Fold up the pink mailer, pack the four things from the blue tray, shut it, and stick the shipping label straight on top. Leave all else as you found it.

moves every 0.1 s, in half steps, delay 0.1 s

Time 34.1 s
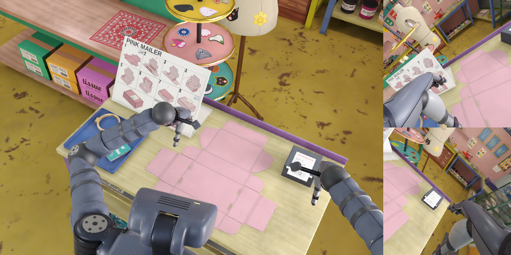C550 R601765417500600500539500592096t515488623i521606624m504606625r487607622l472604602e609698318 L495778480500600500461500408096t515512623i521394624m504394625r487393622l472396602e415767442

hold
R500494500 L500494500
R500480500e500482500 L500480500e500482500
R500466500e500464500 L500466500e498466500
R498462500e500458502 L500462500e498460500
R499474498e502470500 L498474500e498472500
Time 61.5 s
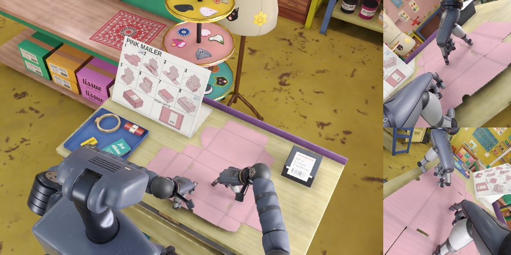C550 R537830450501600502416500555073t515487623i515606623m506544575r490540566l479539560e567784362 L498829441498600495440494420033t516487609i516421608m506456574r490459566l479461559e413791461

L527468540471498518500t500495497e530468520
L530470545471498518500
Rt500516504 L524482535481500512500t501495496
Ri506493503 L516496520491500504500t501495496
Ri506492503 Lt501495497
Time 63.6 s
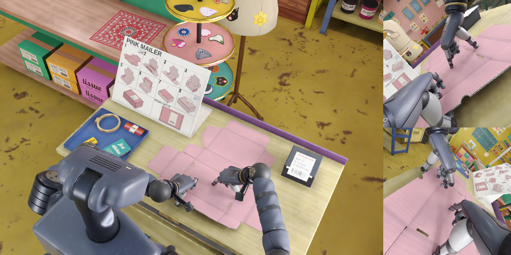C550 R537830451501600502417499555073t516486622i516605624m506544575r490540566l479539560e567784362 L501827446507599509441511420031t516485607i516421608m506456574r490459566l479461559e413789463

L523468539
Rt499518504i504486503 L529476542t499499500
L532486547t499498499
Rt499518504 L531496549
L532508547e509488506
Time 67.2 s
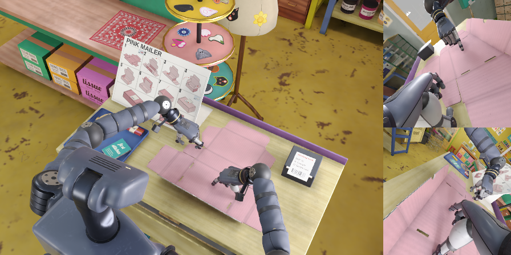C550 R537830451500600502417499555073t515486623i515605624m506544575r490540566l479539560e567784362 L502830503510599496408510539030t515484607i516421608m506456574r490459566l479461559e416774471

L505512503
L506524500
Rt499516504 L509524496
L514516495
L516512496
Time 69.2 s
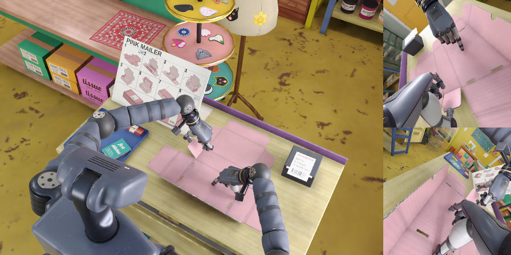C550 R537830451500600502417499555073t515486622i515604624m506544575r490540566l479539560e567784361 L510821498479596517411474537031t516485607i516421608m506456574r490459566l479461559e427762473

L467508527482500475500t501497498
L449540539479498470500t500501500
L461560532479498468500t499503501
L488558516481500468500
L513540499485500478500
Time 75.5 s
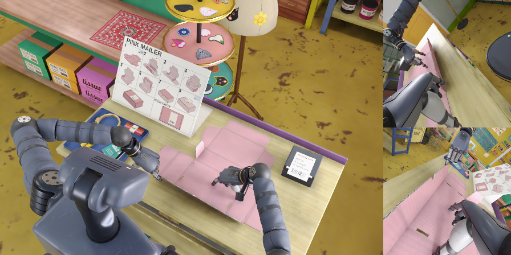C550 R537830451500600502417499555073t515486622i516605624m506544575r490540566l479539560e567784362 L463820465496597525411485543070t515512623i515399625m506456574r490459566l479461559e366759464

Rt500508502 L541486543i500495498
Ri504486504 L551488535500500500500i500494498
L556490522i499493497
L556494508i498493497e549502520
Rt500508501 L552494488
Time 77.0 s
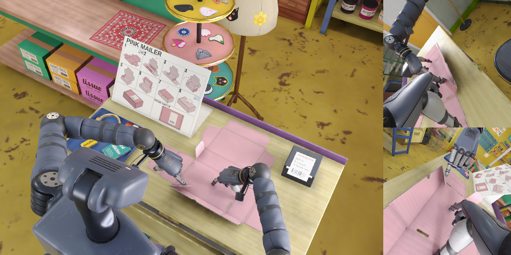C550 R537830451500600502416499555074t515485621i515604624m506544575r490540566l479539560e567784362 L484814459496597525411485543073t515512623i514393623m506456574r490459566l479461559e388763472

L527440525478506499500i501501500
Rt499508502 L549460520474506498500i500502501
L572484524476506496500i500502501
L582506525478506497500e574508508
L579514522482506498500e573510504
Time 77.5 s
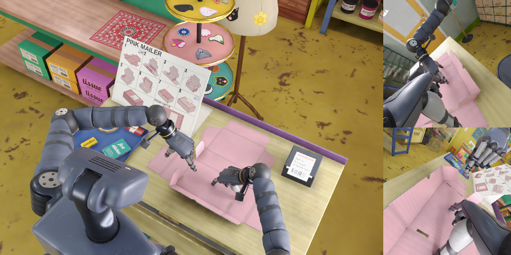C550 R537830451500600502416499555074t515485621i515604624m506544575r490540566l479539560e567784362 L496803465500600507413496549072t515512623i515395624m506456574r490459566l479461559e397760475

L550512514490504500500
hold
hold
L503502505
Rt500507501
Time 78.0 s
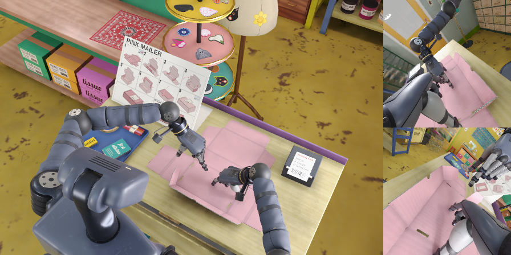C550 R537830451500600502416499555074t515485622i515604624m506544575r490540566l479539560e567784362 L504804467500600500414500552072t515512623i515394624m506456574r490459566l479461559e407762475

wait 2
Rt500508502
hold
R505524489
R510488484494500499500t499508502
R513450483495502497500
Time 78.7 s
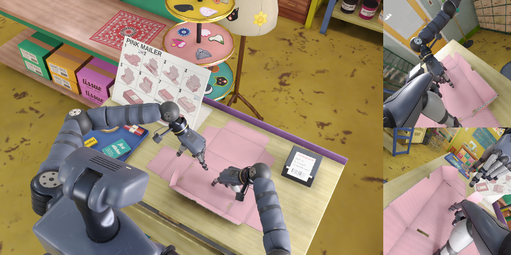C550 R537829450500600501416500555071t514487622i516604624m506544575r490540566l479539560e567784361 L505804467500600500414500551072t515512623i515394624m506456574r490459566l479461559e407762475

R515418483t500501501
R513412472499502498500t501497500i498508498 L513504489
R517422457497504495500t501496500i497512497 L547514470
R523440442497504497500i497512497 L568534459
R529460427497504497500t500498500e530470435 L561560464
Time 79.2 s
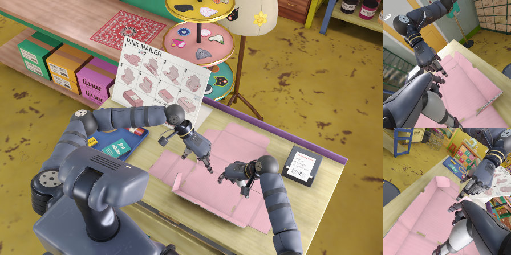C550 R541810442504600498418504557069t515489623i516602625m506544575r490540566l479539560e573776356 L511806463500600500414500552072t515512623i515394624m506456574r490459566l479461559e412763475

R527476418497504497500 L541580475
R523480415497504497500 L517590488
R521482415497504497500 L503582495
R525484416497504497500 L500556498
R521488431 L500534500e499510496
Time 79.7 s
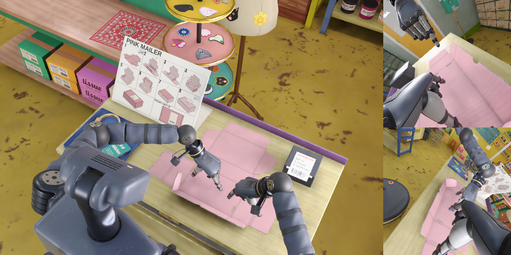C550 R549803419507600496421508560072t515488623i515606624m506544575r490540566l479539560e580769335 L519827459500600500414500552072t515512623i515394624m506456574r490459566l479461559e421773471

R511494464 L500526500
L500526502500498500500
L498536501
L498542501t500497501
R505504505 L495542503
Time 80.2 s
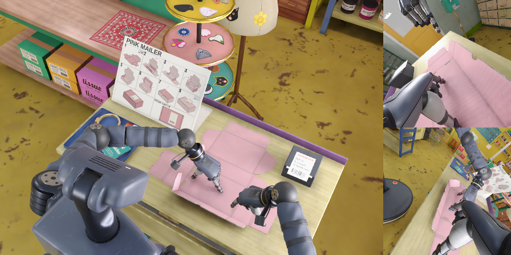C550 R550801412507600495421509561072t515488623i515606624m506544575r490540566l479539560e581766326 L520830458502600500414501551075t515516622i515395624m506456574r490459566l479461559e422774470

L495542503t500495502
R507504506 L497542503t500494502
Lt501493502
hold
Lt501492503
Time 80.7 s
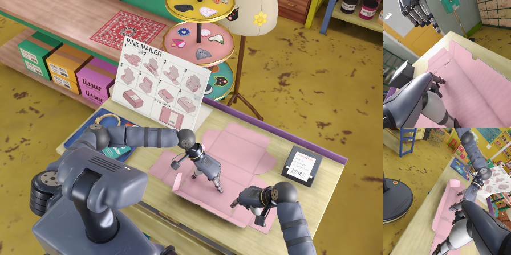C550 R550801411507600495421509561072t515488623i515606624m506544575r490540566l479539560e581766326 L520830458502600500414501551075t515516622i515395624m506456574r490459566l479461559e422774470

R508504508 Lt501491503
R510506511 L495542503t501490503
R508506510 Lt501490503i500498499
Lt501489503
R507504506
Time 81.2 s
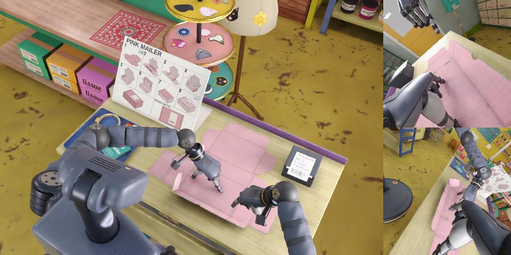C550 R551802412507600495421508561072t515488623i515606624m506544575r490540566l479539560e581767327 L520830458501600501414501551075t515515622i515395624m506456574r490459566l479461559e422774470

Lt501488504
Lt501487504
R504510499500500498500
R503534472506498491500 Lt501486504
R501558445510496484500
R500568432513496481500 Lt501486504
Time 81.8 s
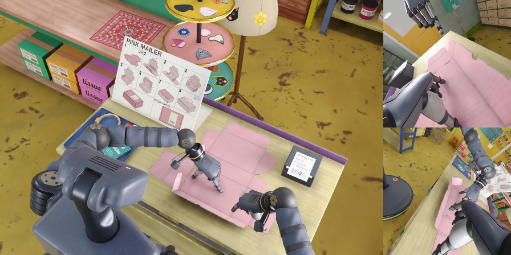C550 R551806408512599499421510560072t515488623i515606624m506544575r490540566l479539560e580766322 L520830459501600501414501551074t515515622i516395624m506456574r490459566l479461559e422774470

R502572443513496483500 Lt501485504
R513574481509496488500
R526568519506498493500 Lt501485504
R532532537503500497500 Lt502485504
R532494539 Lt502484504
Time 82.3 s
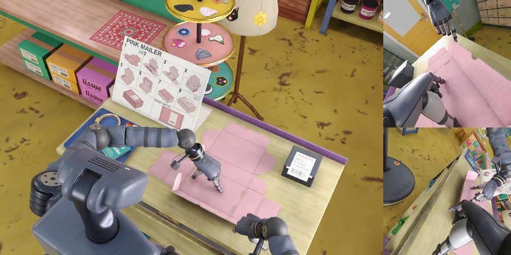C550 R554823401524597508421515559072t515488623i515606624m506544575r490540566l479539560e578765308 L519830458501600501414500551074t515514622i515394624m506456574r490459566l479461559e422774470

R532474545
R530472555
R523478564 Lt502483504
R513486565
R497492563e503512561
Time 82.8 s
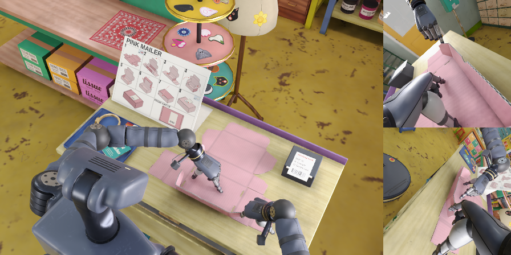C550 R560817413525597508421515559072t515488623i516605624m506544575r490540566l479539560e579769319 L519830459501600501414500551074t515514622i515394624m506456574r490459566l479461559e422774470

R484494556i498501499
R468496539
R453498523 Lt501484504
R444502509
R443506496i500503499 Lt500485504
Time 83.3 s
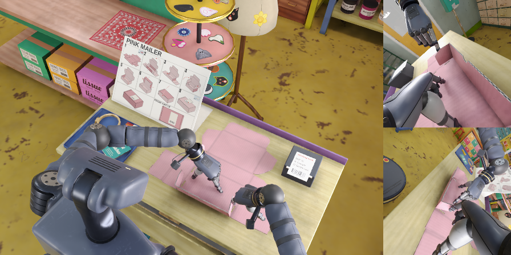C550 R551815423525596508421515559071t515487623i514604624m506544575r490540566l479539560e579773331 L519830459501600501414500551074t515514622i515394624m506456574r490459566l479461559e422774470

R450516486 Li499500499
R461520482
R477520486i501500500 Lt501486504
R495508497i501498500 Li500499499
R520478517i501497501 Lt501485504i500498499
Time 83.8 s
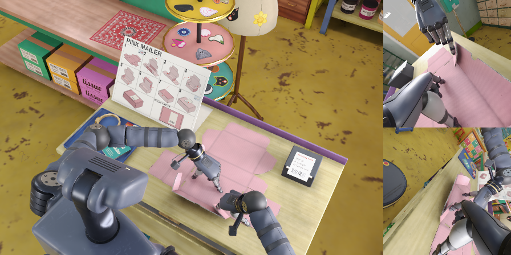C550 R540817419525596509421515560072t515487623i514605623m506544575r490540566l479539560e578775330 L519830458501600501414501551073t515514622i515395624m506456574r490459566l479461559e422774470

R537446532i501496501
R528434528i501499501 Lt501484504i500497498
R513442514i500502500
R505468505i500504499 Lt501483504
R505492505 Li500496498
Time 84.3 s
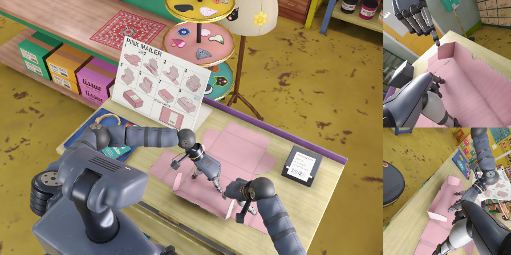C550 R544803422525596509421515559071t515488623i515604624m506544575r490540566l479539560e580771335 L519830458501600501414500551073t515514622i515394623m506456574r490459566l479461559e422774470

Lt502483504
Lt502484504i500496498
Li500496498
Lt501485504i500496498
Lt501486504
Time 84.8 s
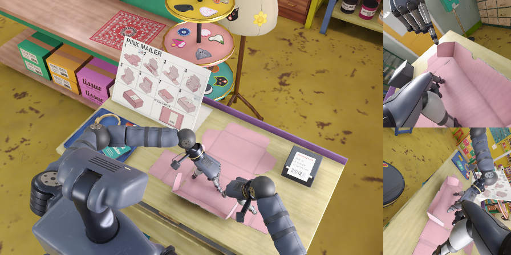C550 R544803422525596509421515559072t515488623i515606623m506544575r490540566l479539560e580770335 L519830459501600501414500551073t515513623i515393623m506456574r490459566l479461559e422774470

R505506503
Li500495498
hold
L498542501i500495497
hold
Li500496498
Lt502486504
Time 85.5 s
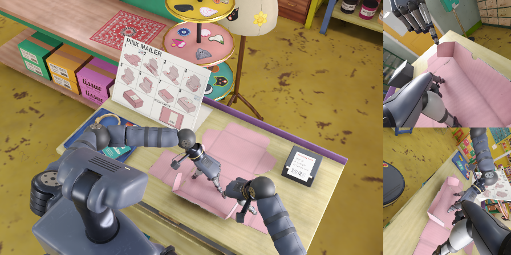C550 R544803422525596509421515559072t515488623i515606623m506544575r490540566l479539560e580770335 L519830459501600501414500551073t515513623i515393623m506456574r490459566l479461559e422774470

hold
Lt502485504
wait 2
R524508529499500506500t500509501i500490502
R543512552498502510500t500516501i499482497 Li499495497
R549514562499502512500t500515499i500482495 Lt502485504
R549514562499502512500t500512494i500485487
R549514560500502510500t501512486i501493491
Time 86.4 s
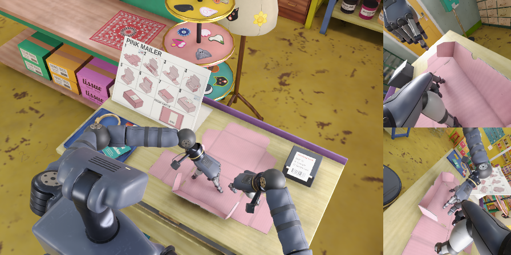C550 R551805432518598508421510560046t515503623i515586620m506544575r490540566l479539560e579772340 L519830459501600501414500551073t515513623i515393623m506456574r490459566l479461559e422774470

R549514560500502510500t501510485i500496493 Lt502484504
R549514560501502511500t500506493i500499499
R549516560501502511500t499508500i501490495m500500497r500500498l500500498 Li500495497
R548520557500502510500t500501499i500499499m500500499r500501500l500499500
R547528553500502510500t500505498i500495499m500500498r500500499l500500499
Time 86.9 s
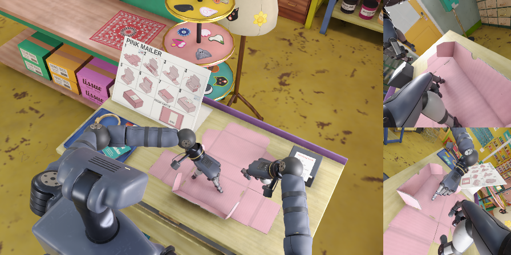C550 R563807446508599508421502561027t515517611i516575610m506544573r490540565l479539559e576773353 L519830459500600501414500551073t515513623i515393623m506456574r490459566l479461559e422774470

R541544543499502512500t501497496i500504498m500500501r500500501l500500501
R533558533499502512500
R527566525500502510500
R525568523500502510500
R524570520500502510500 Lt501484504
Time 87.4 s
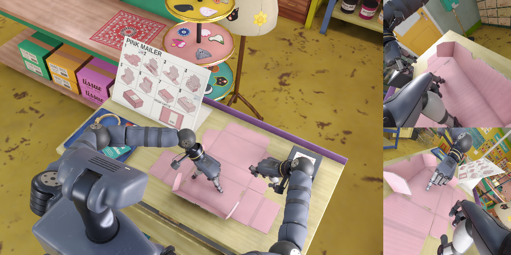C550 R570820455498600507422494563030t516516607i516578607m506544574r490540566l478539560e570776365 L519830459500600501414500551073t515513623i515393623m506456574r490459566l479461559e422774470

R522566520500502510500
R513554516
R503538511
R498524510
R493514511
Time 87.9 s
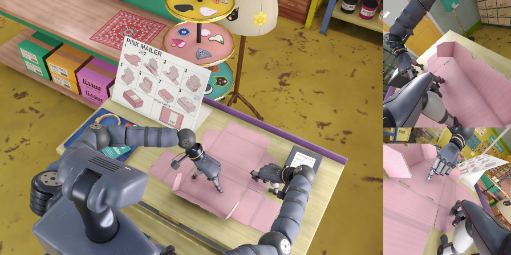C550 R572833458492599507423490563031t516515607i516578607m506544574r490540566l478539560e564778373 L519830459500600501414500551073t515513623i515393623m506456574r490459566l479461559e422774470

R491510512
R493510511e500498498 Lt501485503
R498508508
R500506506t500501500
R502502507t500501500 Lt502484504
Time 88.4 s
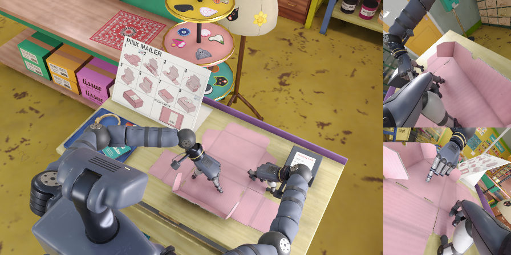C550 R570833459493600507423490563031t516515607i516578607m506544574r490540566l478539560e564778373 L519830459500600501414500551074t515513622i515393623m506456574r490459566l479461559e422774470

R503496505
R500492506497500497500
R498490508494500490500
R496486509490500483500t500501499
R493484511487500478500 Lt501483504
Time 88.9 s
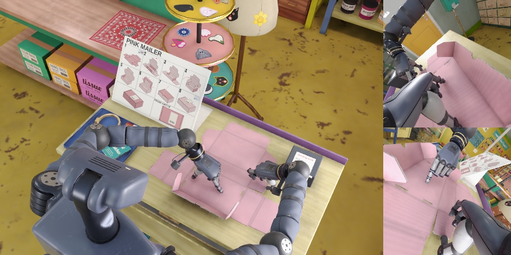C550 R569830459500600503423498564031t515515608i516578607m506544574r490540566l478539560e565777373 L519830459500600501414500551074t515513623i515393623m506456574r490459566l479461559e422774470

R488480516485500476500
R481478518484502473500t501502499 Li499495497
R471476524482500471500
R467478525483500475500
R493480513495500497500 Lt502482504
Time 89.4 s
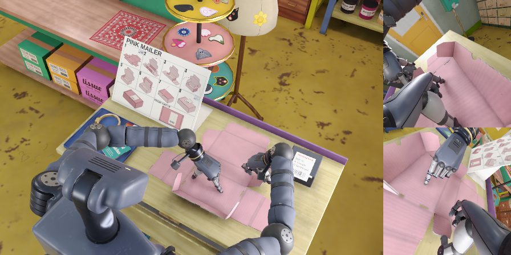C550 R565823462523597490425524562031t516515607i516578607m506544574r490540566l478539560e565771376 L519830459500600501414500551073t515513623i515393623m506456574r490459566l479461559e422774470

R527490492510500519500 Lt502483504
R555520477517502531500 Li500495497
R558552473518500533500t500499500 Lt502485504
R538564487518500533500
R512554501518500529500
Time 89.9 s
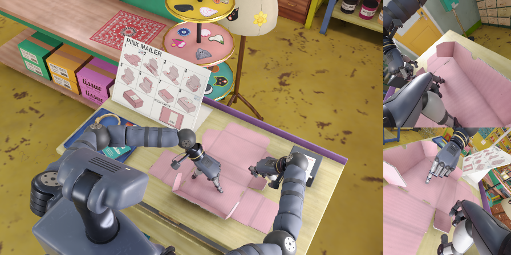C550 R572828458500600503423498564030t516516607i516578607m506544574r490540566l478539560e566776372 L519830459500600501414500551073t515513623i515393623m506456574r490459566l479461559e422774470

R488532514510500519500
R474508522 Lt502485503
R471484524e501494502
R474470520 Lt501486503
R479466519 Lt501485504
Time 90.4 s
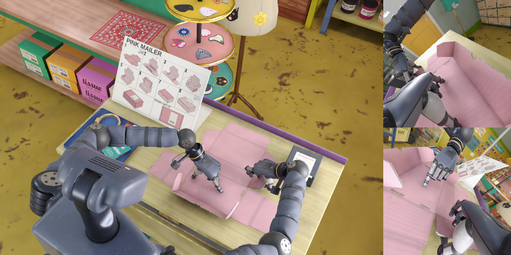C550 R566828461492599507423489563030t516516607i516578607m506544574r490540566l478539560e565778373 L519830459500600501414499551074t515513623i515392623m506456574r490459566l479461559e422774470

R476470523
R471478526 Lt501486504
R467484527
R467494527
R464504528
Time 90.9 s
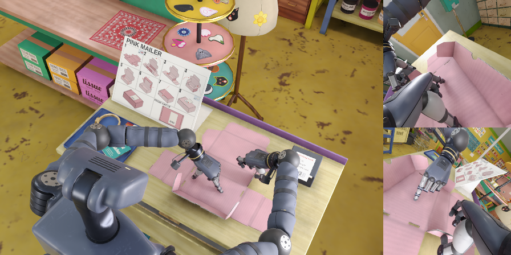C550 R557820466492599507423489563030t516516607i516578607m506544574r490540566l478539560e564776374 L519830459500600501414500551073t515513623i515393623m506456574r490459566l479461559e422774470

R467514527
R467524527t499500500
R471534524 Lt501487503
R477542519 Li500495497
R486548515
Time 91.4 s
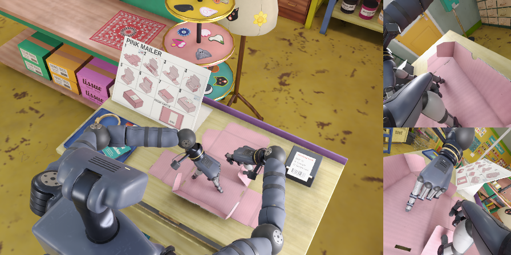C550 R547825472492599507423489563030t515516607i516578607m506544574r490540566l478539560e560778379 L519830459501600501414500551074t515513623i515393623m506456574r490459566l479461559e422774470

R493542511t500499500
R507492504
R517436496500498500500t501499500e527470490
R533416483500496500500e540460481
R547424470t501500500 Lt501487503
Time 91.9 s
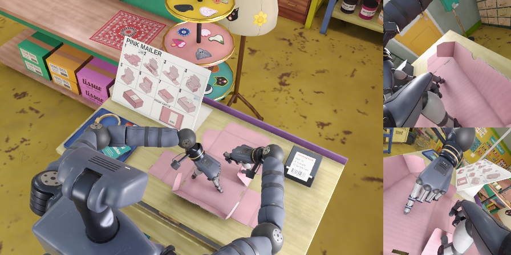C550 R547820472493599507423490562031t516515607i516578607m506544574r490540566l478539560e560778379 L519830459500600501414500551074t515513622i515393623m506456574r490459566l479461559e422774470

R558436459498498501500
R563448452500496502500
R562476439 Lt501487503
R560500426498498501500
R557514419498496501500 Lt501488503
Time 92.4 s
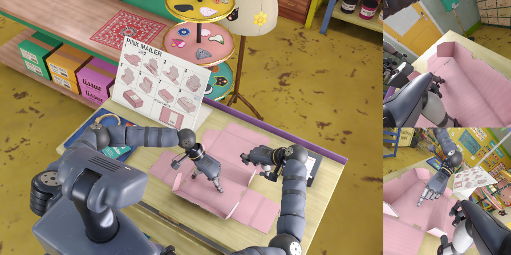C550 R563807454492599507421490561031t516515607i516578607m506544574r490540566l478539560e572772364 L519830459500600501414500551074t515514622i515393623m506456574r490459566l479461559e422774470

R555518421
R553524420498496501500
R550530424e518500428 Li500495497
R538552437
R526578453500496500500
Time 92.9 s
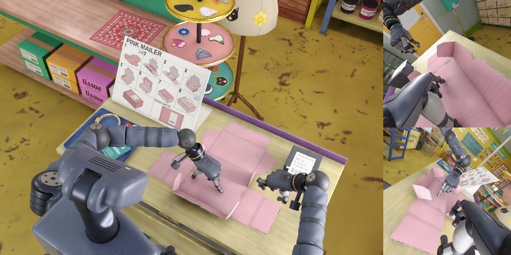C550 R575813432492599507420490559031t516515607i516578607m506544574r490540566l478539560e577774345 L519830459500600501414500551074t515514622i515393623m506456574r490459566l479461559e422774470

R515594467 Lt501488503
R510592476498498501500
R509560488
R506524500 Lt501489503
hold
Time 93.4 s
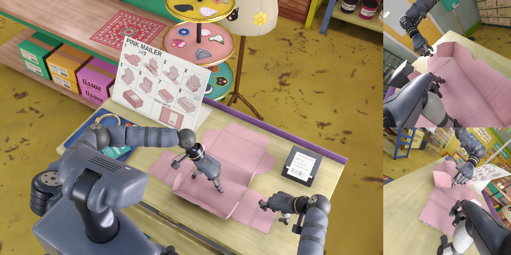C550 R577830426491599506418489557031t516515607i516578607m506544574r490540566l478539560e575780340 L519830459500600501414500551074t515514622i515393623m506456574r490459566l479461559e422774470

hold
R500516508
R497526512
R495524513 Lt501489503
R492514515
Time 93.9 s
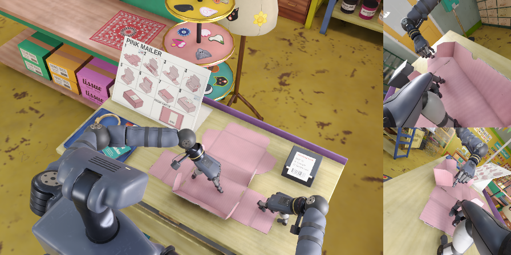C550 R576833427491599506418489557031t516515607i516578607m506544574r490540566l478539560e574781341 L519830459501600501414500551074t515514622i515393623m506456574r490459566l479461559e422774470

R491510512
R493510511 Lt501490503
R496508507t500501500 Li501494497
R500506506
R500502506t500501500 Li501493497
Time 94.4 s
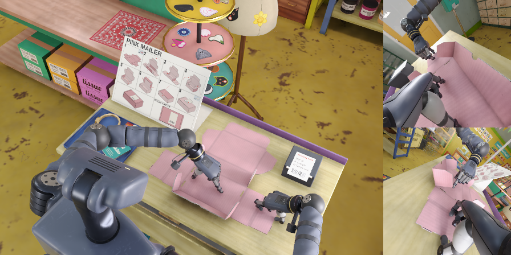C550 R574833428492599506418490557031t516515607i516578607m506544574r490540566l478539560e574782342 L519830459501600501414500551074t515514622i515393623m506456574r490459566l479461559e422774470

R500496506500498500500
R500492506497500495500
R498488508494500490500 Lt501491502
R496486509489500485500
R491482512487500478500t500502498
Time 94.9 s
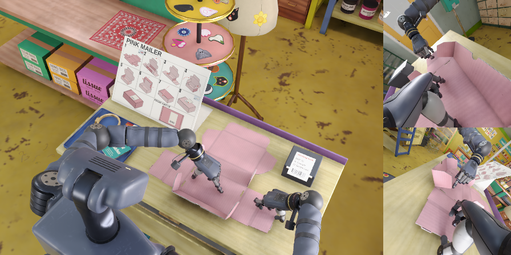C550 R574830428497600504418496557032t516514608i516578607m506544574r490540566l478539560e574781342 L519830459501600501414500551075t515514622i516393623m506456574r490459566l479461559e422774470

R486478515485500476500e511474515 Li500494497
R479476519484500473500
R469478523482500471500
R463482526481500470500t499503498 Lt500492502
R457488531481500470500
